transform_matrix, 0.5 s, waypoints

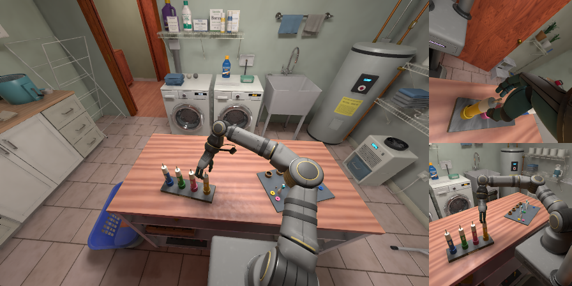R 389 238 189, 1 0 -100, -75 66 -1, 36, tips 13 15 105, 20 63 105, 5 63 105. Base. Camera 23 167 724, 73 6 -69, 9 -100 0
matrix: -0.658 -0.753 0.009 0.389 -0.753 0.658 -0.003 0.238 -0.004 -0.009 -1.000 0.189; gripper: 0.036; thumb: 0.013 0.015 0.105; index: 0.020 0.063 0.105; middle: 0.005 0.063 0.105
base: 0.000 0.000 0.000

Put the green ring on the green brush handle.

matrix: -0.942 -0.337 0.000 0.392 -0.337 0.941 -0.008 0.165 0.003 -0.008 -1.000 0.222; gripper: 0.029; thumb: 0.013 0.018 0.104; index: 0.020 0.061 0.105; middle: 0.005 0.061 0.105
